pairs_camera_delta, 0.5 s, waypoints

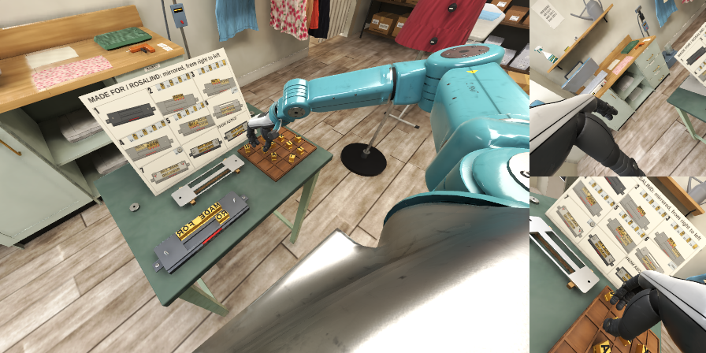R -14 -101 655, 0 63 78, -76 -51 41, 26, tips 15 27 124, 24 67 125, 7 67 125. L -551 15 115, 0 62 79, 61 62 -49, 96, tips 15 12 123, 21 -106 124, 4 -106 125. Base. Head -38 52. Camera 520, 0 -62 -79

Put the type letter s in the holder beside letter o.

R: position x=+13 y=-23 z=+21 rotation rx=+0.9 ry=+13.4 rz=+16.8 grip=+1 thumb thumb_x=+0 thumb_y=+0 thumb_z=+0 index index_x=+0 index_y=+0 index_z=+0 middle middle_x=+0 middle_y=+1 middle_z=+0 | L: position x=+0 y=+0 z=+0 | head pan=+0.1 tilt=+0.0
